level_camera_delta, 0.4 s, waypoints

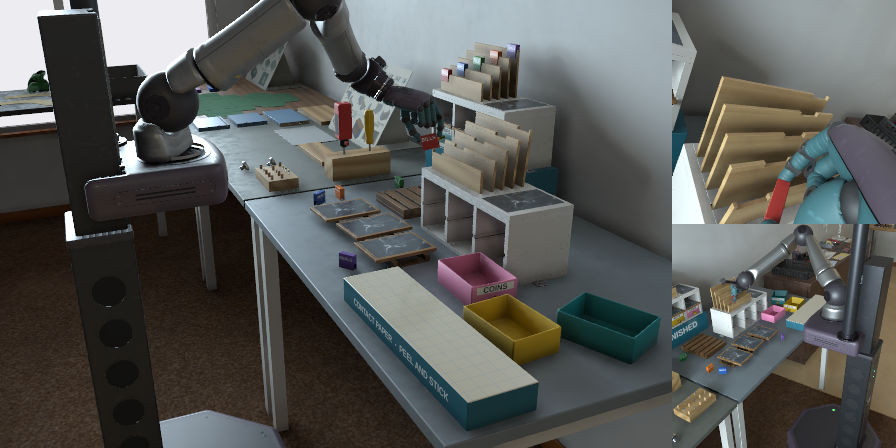R 200 386 1539, 34 94 6, 88 -29 -37, 20, tips 15 23 124, 15 71 125, 7 45 63, -10 43 56, -22 42 51. Base. Camera 630, -1 36 93, 100 3 0

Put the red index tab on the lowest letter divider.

R514494503515538499484t500508498i501492498m500500500r500499500l500500500 B500500500
